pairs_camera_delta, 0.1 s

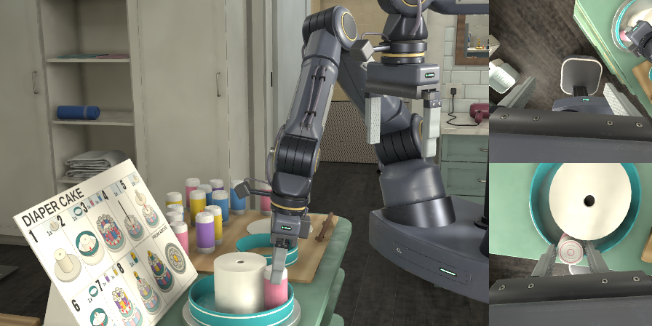R 59 202 1194, -15 96 24, 4 -23 97, 46. L 238 -32 987, 2 97 23, -50 -19 85, 110. Base. Camera 576, -2 -97 -23

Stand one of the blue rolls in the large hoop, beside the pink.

R: position x=-1 y=-11 z=-3 rotation rx=-0.1 ry=+0.0 rz=+0.0 grip=+9 | L: position x=+0 y=+0 z=+0 rotation rx=+0.0 ry=+0.0 rz=-0.1 | base forward=+0 left=+0 turn_left=+0.0
